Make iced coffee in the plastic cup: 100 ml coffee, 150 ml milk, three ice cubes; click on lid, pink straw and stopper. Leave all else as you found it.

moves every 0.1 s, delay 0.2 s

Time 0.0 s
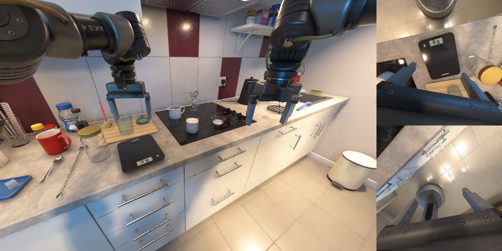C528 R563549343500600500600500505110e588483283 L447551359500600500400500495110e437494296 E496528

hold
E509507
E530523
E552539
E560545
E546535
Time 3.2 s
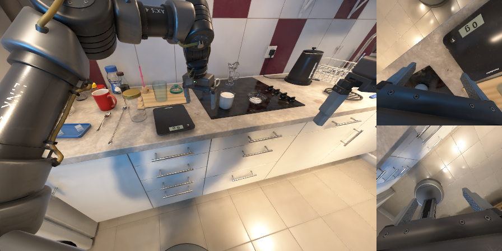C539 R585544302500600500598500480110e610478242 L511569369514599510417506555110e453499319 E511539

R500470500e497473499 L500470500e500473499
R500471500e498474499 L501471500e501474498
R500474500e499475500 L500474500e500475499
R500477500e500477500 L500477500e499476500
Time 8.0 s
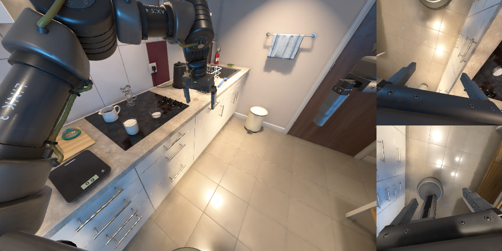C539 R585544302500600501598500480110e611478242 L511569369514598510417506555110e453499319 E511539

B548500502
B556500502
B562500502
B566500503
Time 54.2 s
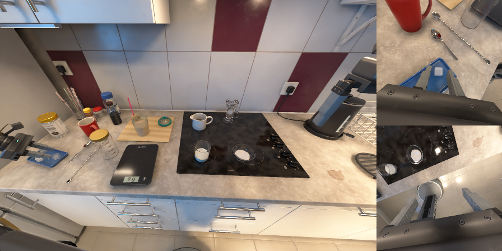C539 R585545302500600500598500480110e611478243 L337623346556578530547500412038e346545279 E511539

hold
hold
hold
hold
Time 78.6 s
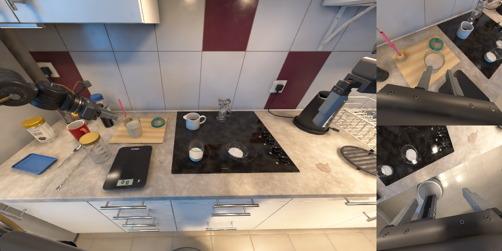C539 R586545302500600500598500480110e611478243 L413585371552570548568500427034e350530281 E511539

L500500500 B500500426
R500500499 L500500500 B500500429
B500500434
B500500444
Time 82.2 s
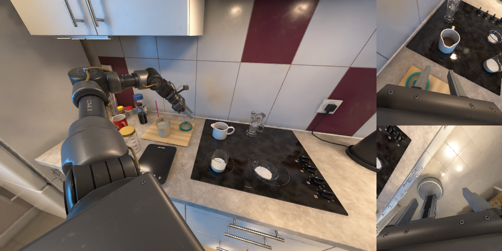C536 R612546229500600500564500423110e595479167 L500600411565576502503500400042e413537361 E550536

L476515520500501503500
L484510514
L492506507
L497502503
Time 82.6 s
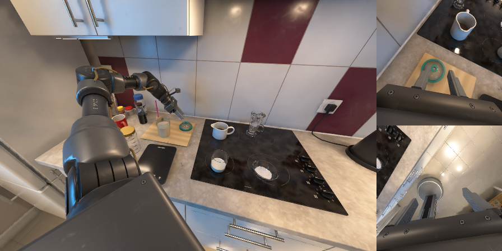C536 R612546229500600500564500423110e595479167 L488608421562579500500500400042e417536363 E550536

hold
hold
hold
hold
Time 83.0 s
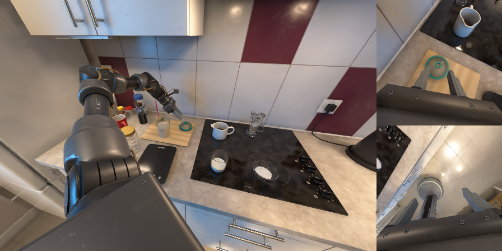C536 R612546229500600500564500423110e595479168 L488608422562579500500500400042e417536363 E550536

hold
L506508500
L512516500
L517523500
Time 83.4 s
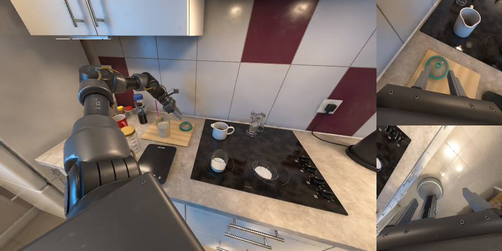C536 R612546229500600500564500423110e595479168 L488609422562579500500500400042e417537364 E550536

L519524501
L516520501
L511514500500500500500
hold
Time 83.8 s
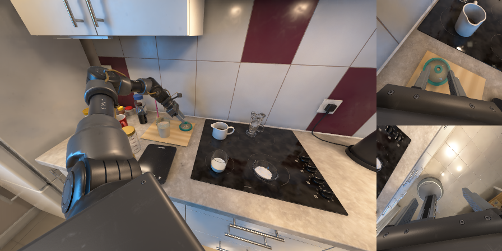C536 R612546229500600500564500423110e595479167 L495618422561579500500500400042e423539366 E550536

hold
L500499500
hold
hold
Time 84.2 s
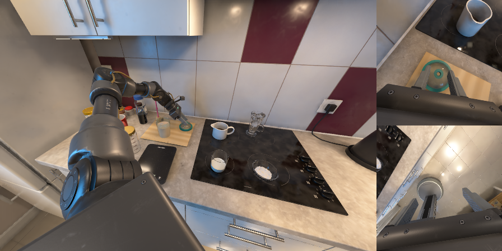C536 R612546229500600500564500423110e595479168 L496619422562579500500500400042e424539367 E550536

L500500500500500500475
hold
hold
hold
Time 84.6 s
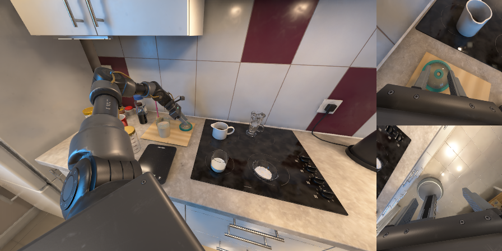C536 R612546229500600500564500423110e595479167 L496620422562579500500500400034e424539367 E550536

hold
hold
L500496500500500500493
L500487500500500500504
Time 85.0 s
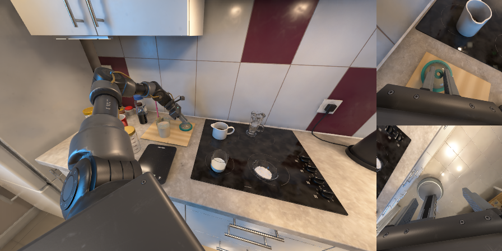C536 R612546229500600500564500423110e595479168 L496619422562579500500500400021e424539367 E550536

L498474499500499500500
L493460495500496500500e484489490
L486449491500493500500e472491484
L480444488500490500500e467495481
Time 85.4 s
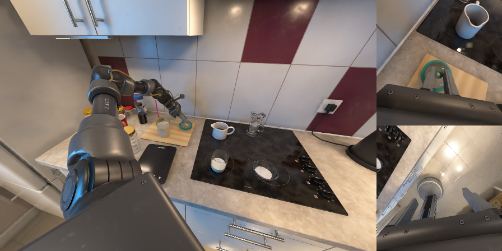C536 R612546229500600500564500423110e595479167 L495611422562579502502500400021e421536365 E550536

L478451487500490501500e470502483
L481467488499492501500e477509488
L485483490499495501500
L487490492499496500500
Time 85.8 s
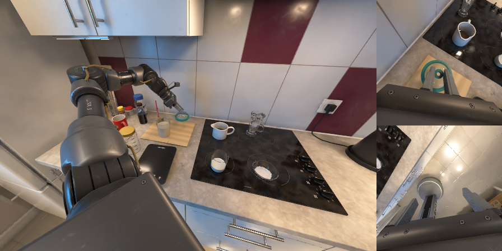C536 R612546230500600500564500423110e595479168 L489594418561579509514501401021e409537359 E550536

L487490492500496500500
L486490492500496500500
L486489491500496501500e491520497
L487491491500497501500e492508495
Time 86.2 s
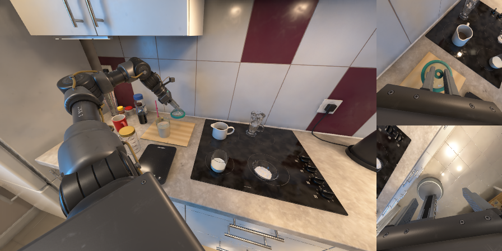C536 R612546229500600500564500423110e595479167 L483589415561579512520500402021e404545357 E550536

L486494490500497501500e485493487
L484498490500496500500
L482499489500496500500
L482499489500496500500
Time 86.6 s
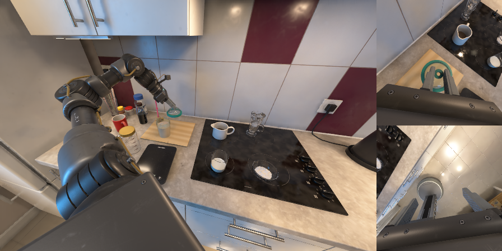C536 R612546229500600500564500423110e595479167 L477586411559579515525500403021e399544353 E550536

L482499489500497500500
L482500488499496500500
L477502486499495500500
L477504485500495500500
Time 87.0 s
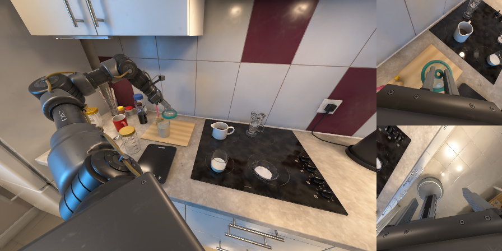C536 R612546229500600500564500423110e595479168 L471586408559579518529500404021e392538345 E550536

L482507489
L491508494
hold
L501503500
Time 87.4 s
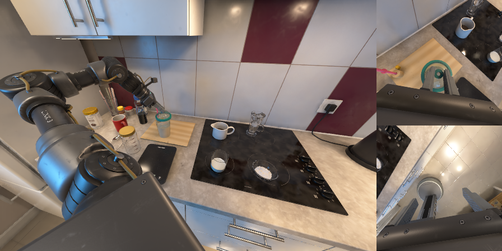C536 R612546230500600500564500423110e595479168 L464588403558579521534500406021e386536338 E550536

L501501500
L500500499500499500500
hold
hold
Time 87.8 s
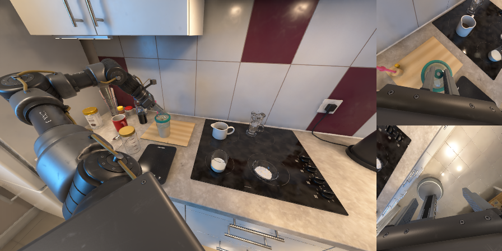C536 R612546229500600500564500423110e595479168 L463589403558579521534500406021e386536337 E550536

L500500501
hold
hold
L500504499
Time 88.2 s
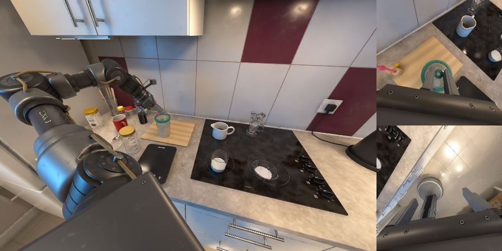C536 R612546229500600500564500423110e595479167 L463589403557579521535500406021e386536337 E550536

L500510498
L500513499
L500513500
L500513500
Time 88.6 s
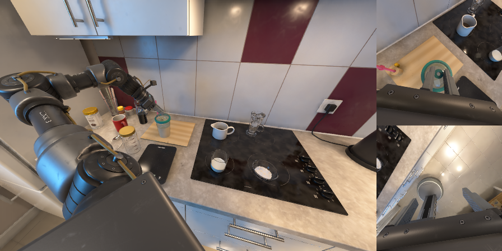C536 R612546229500600500564500423110e595479168 L463591403557579521535500406021e386536337 E550536

L500514499
L500516499
L500519500499501501500
L500520500
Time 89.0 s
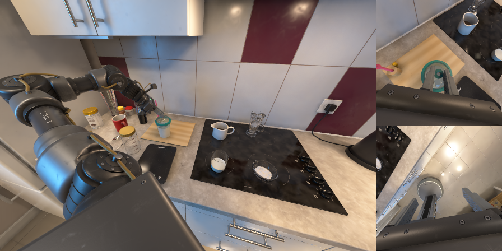C536 R612546230500600500564500423110e595479168 L463594403558578523535501406021e385537337 E550536

hold
L501514500
L501507500
L501502500
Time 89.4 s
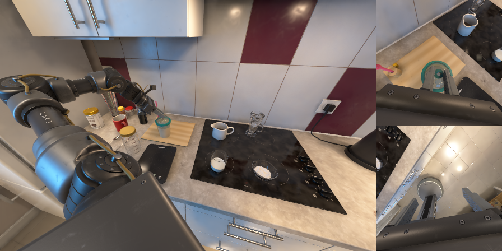C536 R612546230500600500564500423110e595480169 L463594404560577523535502406021e385537337 E550536

L501498499
L501497499
hold
hold
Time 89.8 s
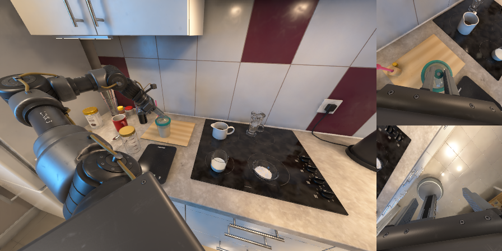C536 R612546229500600500564500423110e595479167 L463594403558579521534500406021e386536337 E550536

hold
hold
hold
hold
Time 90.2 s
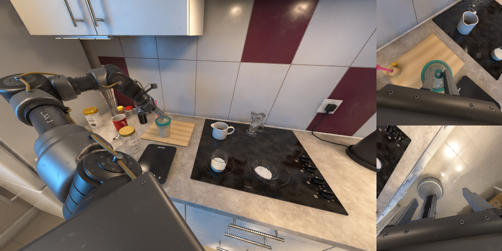C536 R612546229500600500564500423110e595479167 L463594403558579521534500406021e386536337 E550536

hold
hold
hold
hold
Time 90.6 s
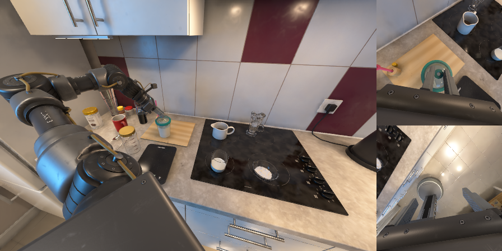C536 R612546229500600500564500423110e595479167 L463594403558579521534500406021e386536337 E550536

hold
hold
hold
hold
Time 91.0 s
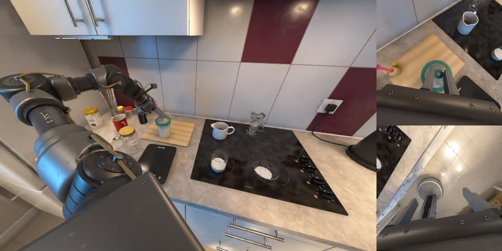C536 R612546229500600500564500423110e595479167 L463594403558579521534500406021e386536337 E550536

hold
hold
hold
hold
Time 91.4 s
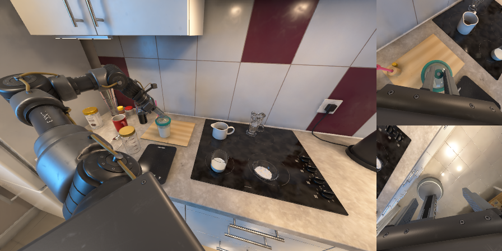C536 R612546229500600500564500423110e595479167 L463594403558579521534500406021e386536337 E550536

hold
hold
hold
hold
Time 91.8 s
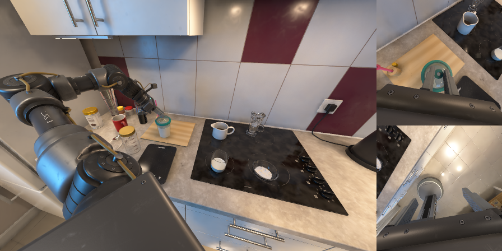C536 R612546229500600500564500423110e595479167 L463594403558579521534500406021e386536337 E550536

hold
hold
hold
hold
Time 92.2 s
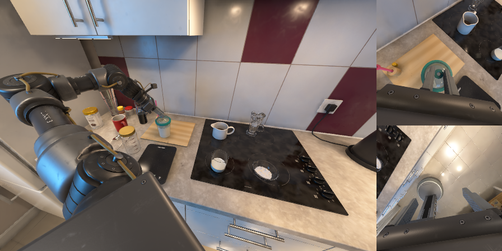C536 R612546229500600500564500423110e595479167 L463594403558579521534500406021e386536337 E550536

hold
hold
hold
hold
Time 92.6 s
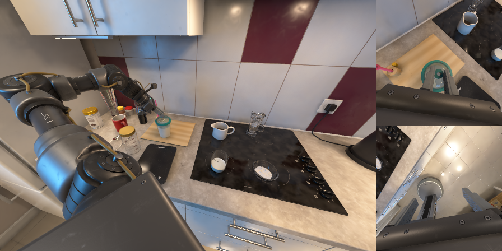C536 R612546229500600500564500423110e595479167 L463594403558579521534500406021e386536337 E550536

hold
hold
hold
hold
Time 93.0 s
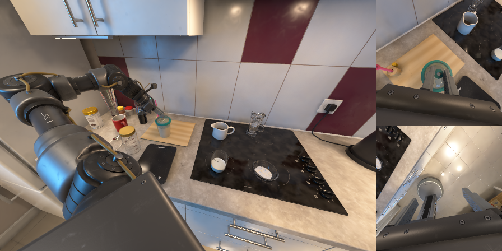C536 R612546229500600500564500423110e595479167 L463594403558579521534500406021e386536337 E550536

hold
hold
hold
hold
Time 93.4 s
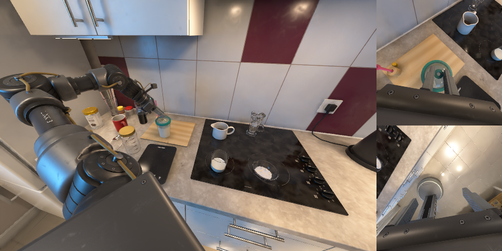C536 R612546229500600500564500423110e595479167 L463594403558579521534500406021e386536337 E550536

hold
hold
hold
hold
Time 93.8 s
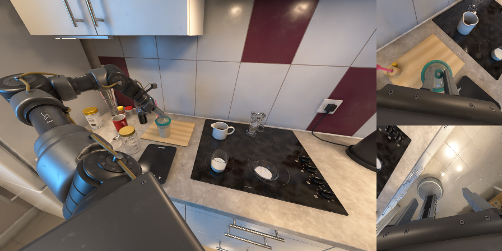C536 R612546229500600500564500423110e595479167 L463594403558579521534500406021e386536337 E550536

hold
hold
hold
hold
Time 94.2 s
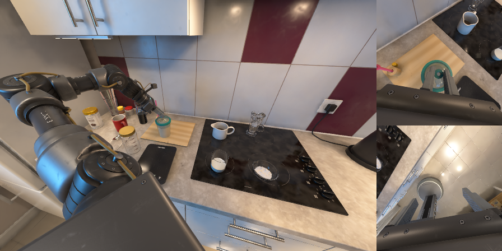C536 R612546229500600500564500423110e595479167 L463594403558579521534500406021e386536337 E550536

hold
hold
hold
hold
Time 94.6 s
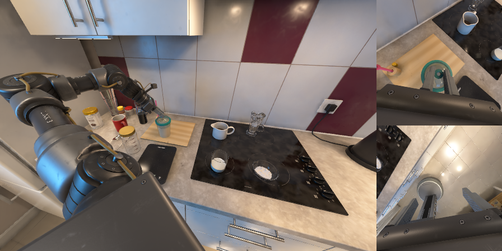C536 R612546229500600500564500423110e595479167 L463594403558579521534500406021e386536337 E550536

hold
hold
hold
hold
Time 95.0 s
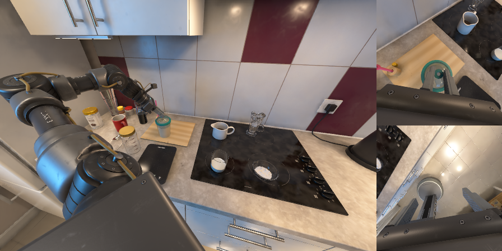C536 R612546229500600500564500423110e595479167 L463594403558579521534500406021e386536337 E550536

hold
hold
hold
hold
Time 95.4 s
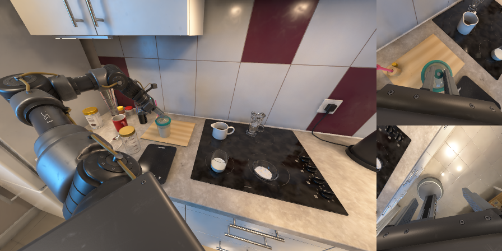C536 R612546229500600500564500423110e595479167 L463594403558579521534500406021e386536337 E550536

hold
hold
hold
hold
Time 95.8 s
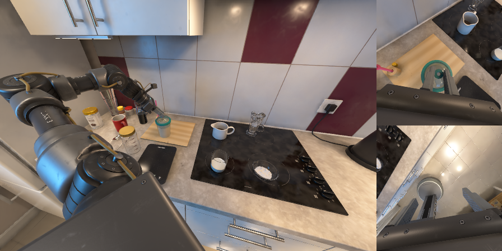C536 R612546229500600500564500423110e595479167 L463594403558579521534500406021e386536337 E550536

hold
hold
hold
L499499500500500500510
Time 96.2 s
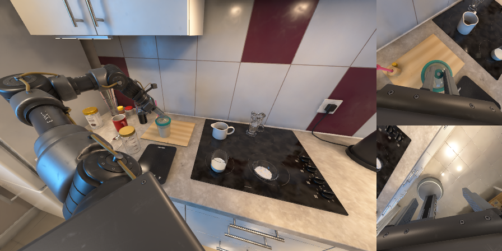C536 R612546229500600500564500423110e595479167 L463594403558579521534500406021e386536337 E550536

L499500500500500500509
hold
L499500499
L496495498
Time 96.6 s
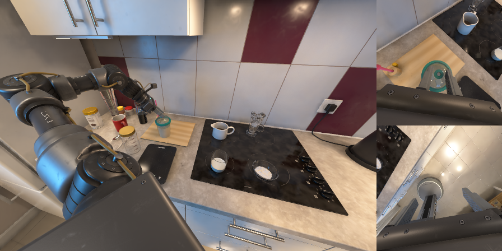C536 R612546229500600500564500423110e595479168 L463594403558579521534500406031e386536337 E550536

L492489498500499499500
L488484502502494499500
L485482509504487498500
L482483520507478496500
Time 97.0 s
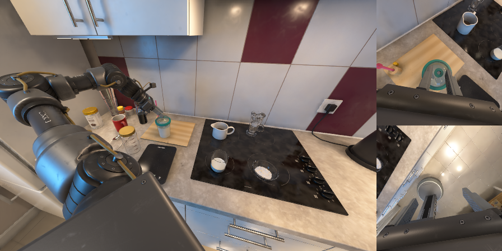C536 R612546229500600500564500423110e595479167 L461591402558579522535500406030e384535334 E550536

L480485529509470494500e488506484
L479491534511466492500e489512487
L479498534512466491500
L479506532513468489500
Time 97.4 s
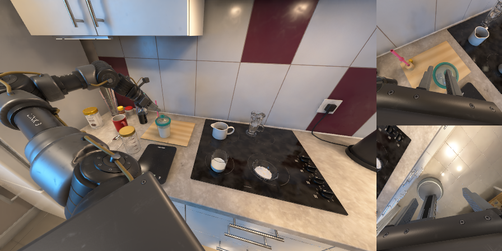C536 R612546230500600500564500423110e595479168 L454585411552572546562505422030e380537329 E550536

L481511528513470489500
L483513523512474490500
L487512518510479492500
L490510513507485494500
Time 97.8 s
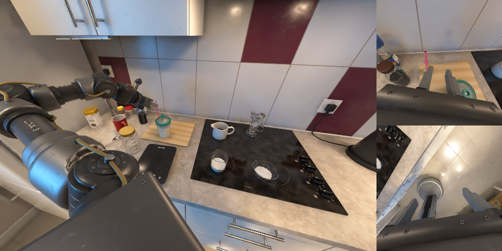C536 R612546229500600500564500423110e595479168 L446588424533554578591504459030e378542327 E550536

L494507509505490495500
L496503505
L498501502502497499500
hold
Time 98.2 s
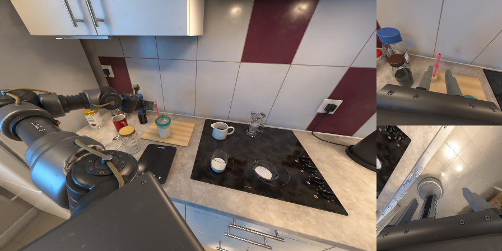C536 R612546229500600500564500423110e595479167 L443591428524546585596500473030e378545328 E550536

hold
hold
hold
hold
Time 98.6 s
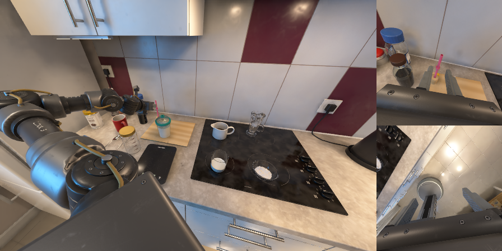C536 R612546229500600500564500423110e595479168 L443591428523545586597500475030e378545328 E550536

hold
hold
hold
hold
